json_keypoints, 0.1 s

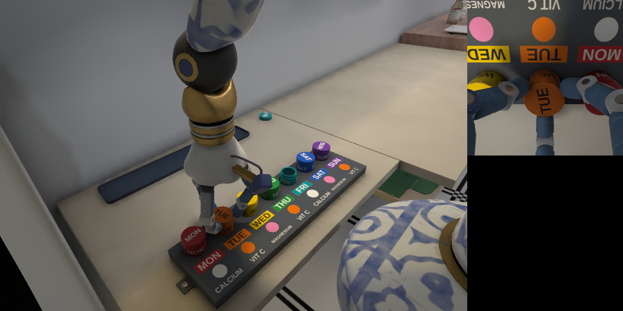R 404 141 53, 0 0 -100, 51 86 0, 33, tips 0 -25 146, 21 12 146, -21 12 146. Base. Camera 132 347 395, 62 -55 -56, -69 -72 -5
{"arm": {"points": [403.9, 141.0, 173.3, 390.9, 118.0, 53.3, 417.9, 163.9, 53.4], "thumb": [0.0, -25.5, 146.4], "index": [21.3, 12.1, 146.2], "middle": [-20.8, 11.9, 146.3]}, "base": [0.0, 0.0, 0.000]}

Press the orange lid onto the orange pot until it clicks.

{"arm": {"points": [404.1, 141.1, 168.8, 394.7, 124.1, 48.7, 414.7, 158.1, 48.8], "thumb": [0.0, -25.0, 145.9], "index": [20.3, 11.1, 145.7], "middle": [-19.8, 10.9, 145.9]}, "base": [0.1, 0.1, 0.000]}
